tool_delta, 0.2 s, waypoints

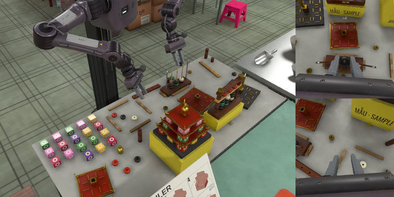R -23 867 980, 47 87 -17, -35 1 -94, 31. L 177 809 1178, 32 87 -39, -77 0 -63, 27. Base. Camera 1812, 0 67 74, 100 0 0

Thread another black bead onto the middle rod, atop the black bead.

R459535509504500491500 L491508500500500500474 B500500500
